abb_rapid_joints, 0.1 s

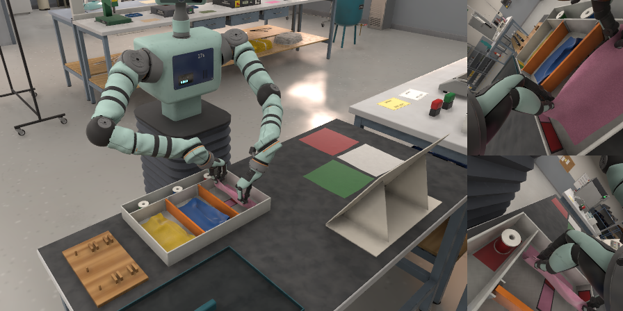R joints 51 57 -77 112 95 -40 -26, 344 -97 60, 0 8 -100, 1 100 8, 0, tips 13 30 105, 16 41 105, 4 41 105. L joints 68 4 -62 44 103 -67 -32, 500 -103 61, 0 7 -100, 1 100 7, 0, tips 14 -37 104, 21 -45 106, 3 -44 104. Torso joints 316. Base. Camera 1305 -835 856, -66 56 -50, 65 76 0
T_ROB_R: MoveAbsJ [50.7,57.3,-76.8,112.5,95.2,-39.6,-25.6], vmax, fine, tool0;
T_ROB_R: g_MoveTo 0.0;
T_ROB_R: Set_thumb [12.7,29.8,105.0];
T_ROB_R: Set_index [16.4,40.8,105.0];
T_ROB_R: Set_middle [4.3,40.8,105.3];
T_ROB_L: MoveAbsJ [67.8,4.5,-61.7,44.5,102.9,-66.6,-31.8], vmax, fine, tool0;
T_ROB_L: g_MoveTo 0.0;
T_ROB_L: Set_thumb [14.2,-37.0,103.9];
T_ROB_L: Set_index [21.3,-44.8,106.2];
T_ROB_L: Set_middle [3.4,-43.8,103.6];
Set_torso [315.9];
Set_base [0.0,0.0,0.0];

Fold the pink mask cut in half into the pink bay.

T_ROB_R: MoveAbsJ [50.8,57.3,-76.8,112.6,95.0,-39.7,-25.2], vmax, fine, tool0;
T_ROB_R: Set_thumb [15.2,51.9,96.0];
T_ROB_R: Set_index [16.3,27.5,99.0];
T_ROB_R: Set_middle [4.2,33.8,101.3];
T_ROB_L: MoveAbsJ [67.8,4.8,-61.7,44.9,102.9,-66.7,-31.5], vmax, fine, tool0;
T_ROB_L: Set_thumb [15.4,-54.3,96.0];
T_ROB_L: Set_index [16.1,-29.2,99.2];
T_ROB_L: Set_middle [3.6,-41.8,102.7];
Set_base [0.0,0.1,0.0];
